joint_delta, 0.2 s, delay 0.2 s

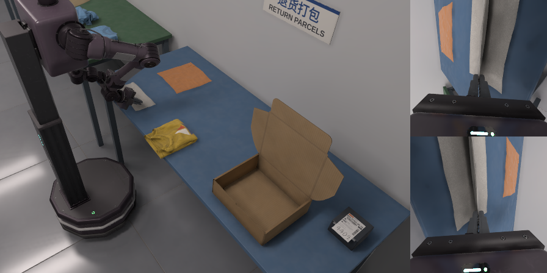R joints 69 10 -143 106 -33 -84 84, 361 -80 836, 78 1 -63, 63 1 78, 2. L joints 2 39 -82 105 63 -38 -59, 359 124 837, 78 0 -63, -63 0 -78, 2. Torso joints 849. Base. Camera -287 -1461 2042, 45 55 -70, 80 -61 4

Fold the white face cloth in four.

R476480482475513476509498 L487483489467526537503503 B500500500
